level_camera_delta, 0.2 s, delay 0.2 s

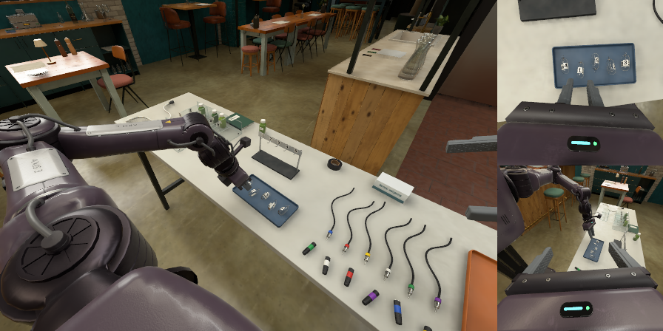R 313 211 202, -85 38 37, 33 -16 93, 110. L -14 518 461, 36 89 27, 61 0 -80, 26. Camera 606, 0 68 73, 100 0 0

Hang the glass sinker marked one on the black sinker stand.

R499500500500500500500 L509518505500500499500
